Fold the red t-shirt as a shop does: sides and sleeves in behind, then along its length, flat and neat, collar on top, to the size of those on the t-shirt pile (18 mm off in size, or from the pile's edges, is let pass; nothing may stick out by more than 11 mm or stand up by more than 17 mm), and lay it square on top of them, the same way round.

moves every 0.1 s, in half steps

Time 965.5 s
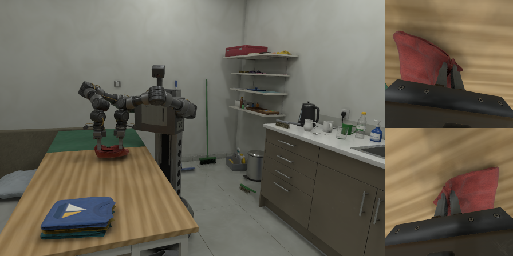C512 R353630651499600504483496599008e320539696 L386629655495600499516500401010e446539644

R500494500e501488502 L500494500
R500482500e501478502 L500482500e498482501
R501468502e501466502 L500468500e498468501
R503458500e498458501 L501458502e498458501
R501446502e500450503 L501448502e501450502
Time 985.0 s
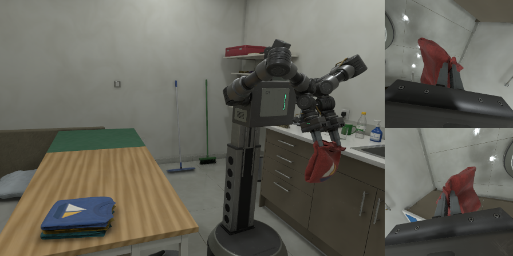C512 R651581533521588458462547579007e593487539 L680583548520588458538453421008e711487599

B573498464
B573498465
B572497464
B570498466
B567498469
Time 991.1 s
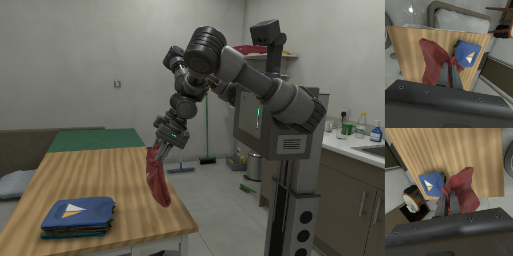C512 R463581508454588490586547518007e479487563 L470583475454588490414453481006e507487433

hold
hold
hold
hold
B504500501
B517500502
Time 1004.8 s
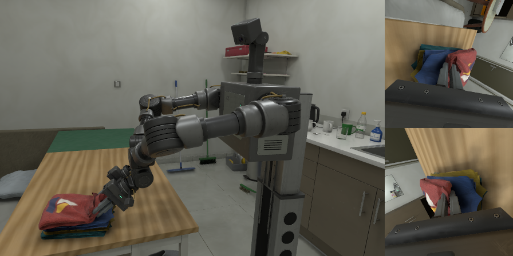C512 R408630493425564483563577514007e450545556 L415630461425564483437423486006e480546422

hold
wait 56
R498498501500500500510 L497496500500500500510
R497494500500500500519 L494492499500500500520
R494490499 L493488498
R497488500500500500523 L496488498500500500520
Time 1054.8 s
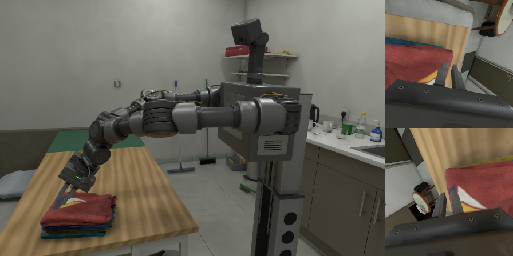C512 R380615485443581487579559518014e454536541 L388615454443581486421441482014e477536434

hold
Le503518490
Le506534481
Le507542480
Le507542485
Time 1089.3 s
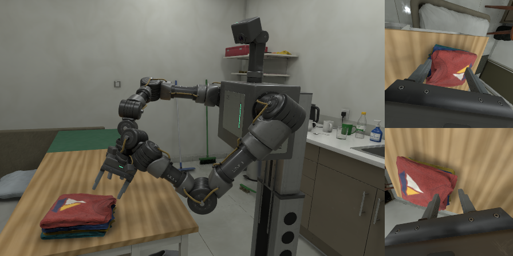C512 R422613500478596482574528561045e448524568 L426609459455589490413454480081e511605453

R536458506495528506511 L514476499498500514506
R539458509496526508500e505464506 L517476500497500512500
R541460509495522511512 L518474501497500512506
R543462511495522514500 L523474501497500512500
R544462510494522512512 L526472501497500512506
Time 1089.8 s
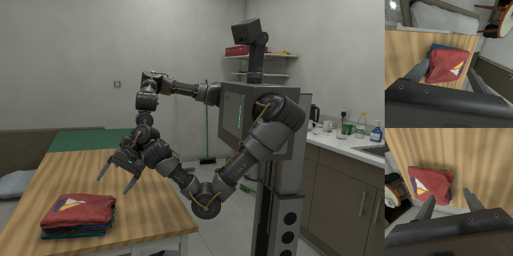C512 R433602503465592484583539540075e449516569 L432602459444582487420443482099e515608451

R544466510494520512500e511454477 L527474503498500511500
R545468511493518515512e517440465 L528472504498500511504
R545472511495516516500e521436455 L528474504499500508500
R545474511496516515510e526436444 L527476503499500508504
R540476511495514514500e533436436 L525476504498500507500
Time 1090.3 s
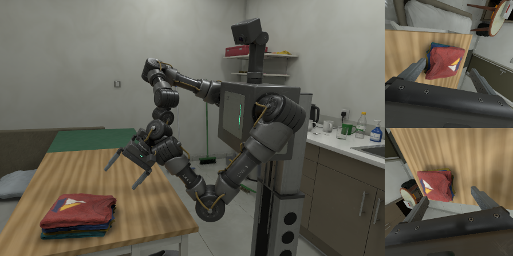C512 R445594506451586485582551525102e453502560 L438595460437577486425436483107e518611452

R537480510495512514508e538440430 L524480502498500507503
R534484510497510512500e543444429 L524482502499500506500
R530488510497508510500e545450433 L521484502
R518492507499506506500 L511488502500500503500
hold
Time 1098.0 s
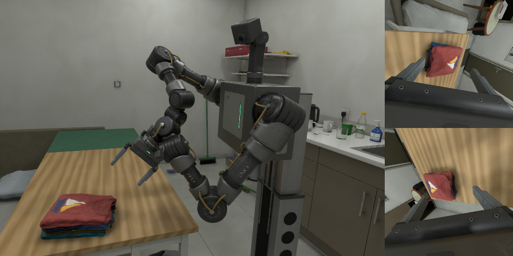C512 R451591507443581487579559518110e462490545 L443591460434574485428433484110e520612452

done
